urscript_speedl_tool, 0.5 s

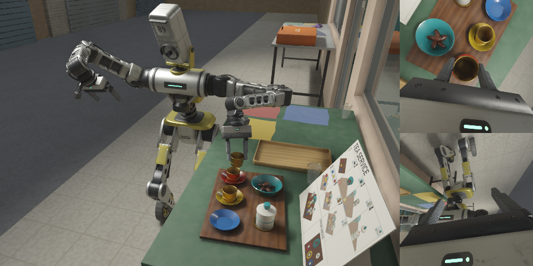R -404 490 1298, 33 81 49, -91 14 39, 110. L 146 631 1034, 4 87 -49, -100 0 -9, 53. Base. Camera 755, 0 45 89, 100 0 0

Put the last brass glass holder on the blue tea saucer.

speedl(in_tool([0.000, 0.000, 0.000, 0.00, 0.00, 0.00]), a=5) # right
rq_move(0) # right
speedl(in_tool([0.000, 0.000, 0.000, 0.00, 0.00, 0.00]), a=5) # left
rq_move(142) # left
set_base([0.275, 0.000, 0.003])
